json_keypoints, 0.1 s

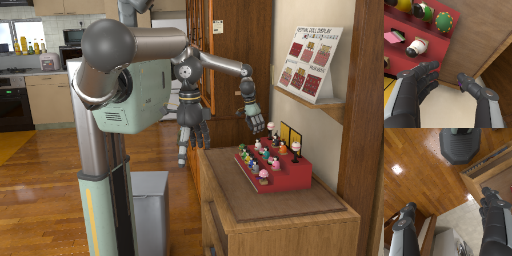R 337 -185 370, 0 0 -100, 0 100 0, 126, tips 0 -75 145, 23 74 147, 0 74 147, -23 74 147. L 352 675 169, 15 11 -98, -72 69 -4, 36, tips 0 28 145, 23 -26 147, 0 -26 146, -23 -26 146. Base. Camera 674 -1021 727, -35 88 -30, 93 36 -4
{"right": {"points": [336.9, -185.1, 489.5, 336.7, -258.3, 369.6, 336.7, -112.2, 369.4], "thumb": [0.0, -75.3, 145.1], "index": [23.0, 73.6, 146.7], "middle": [0.0, 73.6, 146.7], "ring": [-23.0, 73.6, 146.7]}, "left": {"points": [334.0, 661.7, 286.9, 331.8, 694.2, 168.0, 372.5, 655.1, 170.0], "thumb": [0.0, 27.8, 144.8], "index": [23.0, -25.9, 146.7], "middle": [0.0, -26.4, 146.4], "ring": [-23.0, -26.3, 146.5]}, "base": [0.0, 0.0, 0.000]}

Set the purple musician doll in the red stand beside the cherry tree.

{"left": {"points": [340.2, 712.0, 274.7, 335.6, 745.8, 156.2, 383.2, 715.3, 159.2], "thumb": [0.0, 27.9, 144.7], "index": [23.0, -25.2, 146.6], "middle": [0.0, -26.1, 146.4], "ring": [-23.0, -26.0, 146.4]}}
